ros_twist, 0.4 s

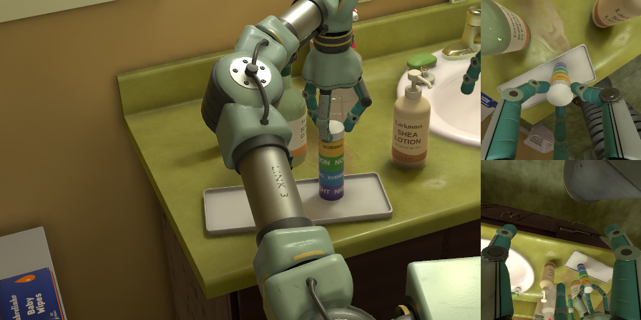R 443 -93 256, 0 0 -100, 0 100 0, 142, tips 0 -82 147, 71 41 147, -71 41 147. L 610 136 143, 0 0 -100, 10 -100 0, 36, tips 0 25 146, 24 -14 146, -22 -14 146. Base. Camera -518 310 853, 83 -1 -56, -6 -100 -6

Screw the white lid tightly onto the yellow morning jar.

right_twist: {linear: {x: 0.000, y: 0.000, z: 0.000}, angular: {x: 0.00, y: 0.00, z: 0.00}}
right_gripper: {position: 0.142}
right_thumb: {thumb_x: 0.000, thumb_y: 0.000, thumb_z: 0.000}
right_index: {index_x: 0.000, index_y: 0.000, index_z: 0.000}
right_middle: {middle_x: 0.000, middle_y: 0.000, middle_z: 0.000}
left_twist: {linear: {x: -0.002, y: 0.000, z: -0.002}, angular: {x: -0.03, y: 0.00, z: -1.82}}
left_gripper: {position: 0.022}
left_thumb: {thumb_x: 0.000, thumb_y: 0.000, thumb_z: 0.000}
left_index: {index_x: -0.002, index_y: 0.000, index_z: -0.003}
left_middle: {middle_x: 0.003, middle_y: 0.003, middle_z: -0.002}
cmd_vel: {linear: {x: 0.000, y: 0.000}, angular: {z: 0.000}}
